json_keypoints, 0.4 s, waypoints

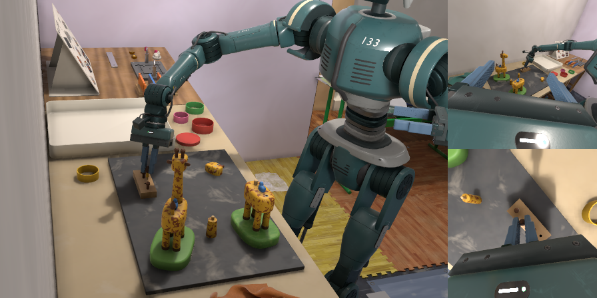R 591 -251 82, 26 21 -94, 64 -76 1, 12. L 299 296 403, 55 -83 -7, -83 -54 -13, 110. Base. Camera 1291 849 845, -59 -66 -46, -78 63 9
{"right": {"points": [559.8, -276.0, 194.8, 581.3, -238.4, 81.8, 601.6, -262.6, 82.1]}, "left": {"points": [232.8, 395.4, 411.2, 245.5, 260.5, 394.6, 353.3, 331.3, 411.1]}, "base": [0.0, 0.0, 0.000]}

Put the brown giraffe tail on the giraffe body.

{"right": {"points": [514.0, -148.2, 267.6, 529.3, -109.5, 154.6, 545.9, -120.7, 154.8]}, "left": {"points": [232.8, 395.5, 411.1, 245.5, 260.7, 394.5, 353.3, 331.5, 411.0]}, "base": [-0.2, -0.1, 0.000]}
